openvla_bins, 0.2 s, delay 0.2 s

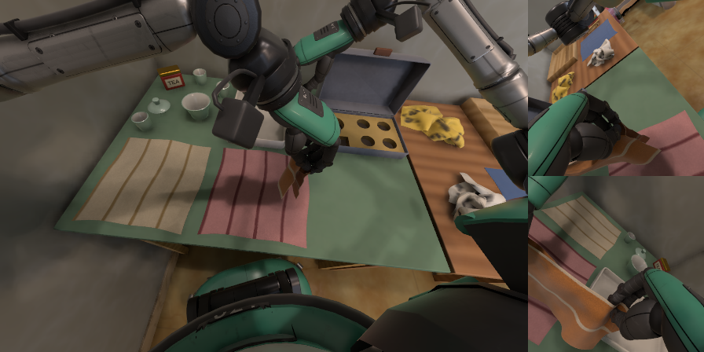R 85 -183 402, -6 49 87, -100 -7 -3, 0, tips 14 50 120, 25 53 125, 4 57 126, -13 49 122, -28 51 109. L 62 -20 308, -6 49 87, -100 -7 -3, 0, tips 19 -60 117, 21 -68 125, 4 -55 124, -12 -55 120, -28 -61 109. Base. Head -15 47. Camera 421, 6 -50 -87

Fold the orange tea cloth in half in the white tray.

128 128 128 128 128 128 0 128 128 128 128 128 128 128 128 128 128 128 128 128 128 128 128 128 128 128 128 128 0 128 128 128 128 128 128 128 128 128 128 128 128 128 128 128 128 128 128 128 128
